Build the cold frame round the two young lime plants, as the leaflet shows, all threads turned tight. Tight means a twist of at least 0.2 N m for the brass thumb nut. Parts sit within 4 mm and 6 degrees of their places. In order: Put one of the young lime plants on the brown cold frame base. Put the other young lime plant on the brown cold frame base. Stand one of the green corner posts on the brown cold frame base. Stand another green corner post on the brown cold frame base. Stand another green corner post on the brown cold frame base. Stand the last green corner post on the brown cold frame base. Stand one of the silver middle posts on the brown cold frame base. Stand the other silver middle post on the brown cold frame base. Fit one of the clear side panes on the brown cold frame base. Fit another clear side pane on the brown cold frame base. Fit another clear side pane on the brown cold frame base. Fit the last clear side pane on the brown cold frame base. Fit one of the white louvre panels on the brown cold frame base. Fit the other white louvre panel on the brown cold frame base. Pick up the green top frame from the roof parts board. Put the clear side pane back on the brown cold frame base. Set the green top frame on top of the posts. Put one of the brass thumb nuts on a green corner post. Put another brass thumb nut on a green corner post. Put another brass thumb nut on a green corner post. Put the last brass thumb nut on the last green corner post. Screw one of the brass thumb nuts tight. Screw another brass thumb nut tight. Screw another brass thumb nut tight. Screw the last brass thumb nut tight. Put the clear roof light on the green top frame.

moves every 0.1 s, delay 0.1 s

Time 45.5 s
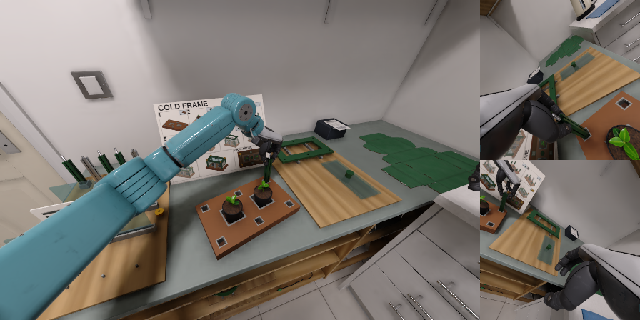C537 R613555294500600500504500600046t515516624i524577625m506577625e633542210 L524582357503600500415503448004t516467624i516442626m506455562e447558304 E506537

hold
hold
L500501500499500500500t501486496
Lt500493498i501507498
L500500500t500501500i500499500
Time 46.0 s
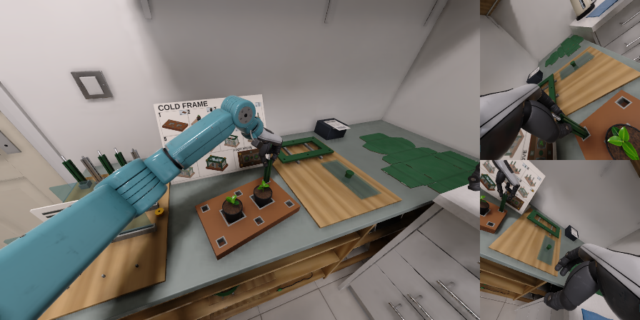C537 R613555294500600500504500600046t515516624i524577625m506577625e633542210 L524584357503600500415503448004t516467624i516442626m506455562e447559304 E506537

L500499500
L500497500t500501500i500499500
L500490500t501502500i500498500
L500480500t501500500i500500499
L500467500t500505500i499494500m500500502
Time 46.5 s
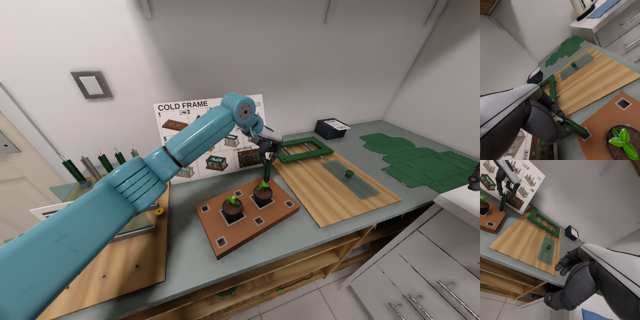C537 R613555294500600500504500600046t515516624i524577625m506577625e633542210 L524581357503600500415503448008t516470624i516440626m506455562e447558304 E506537

L497459500500499500500t499503500i499494500
L485462501500496500500t499502500m500501507e489479503
L470473502500492500500m500503506
L457487503500488500500m500501507
L450497503500485500500m500500505
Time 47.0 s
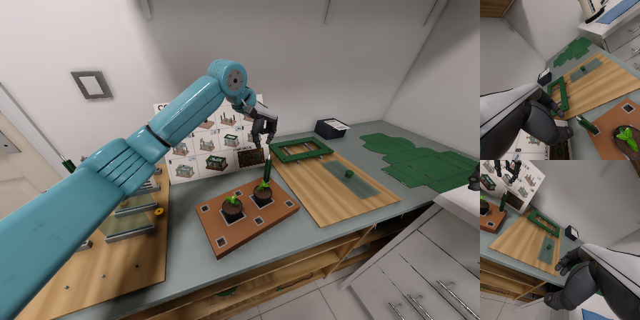C537 R613555294500600500504500600046t515516624i524577625m506577625e633542210 L515564357503600500419503441013t516473624i515433626m507457569e443548306 E506537

L446502503500484500500
L446502504500485501500m500500502
L446503504499485501500
L447502503499485500500
L447503503499485500500
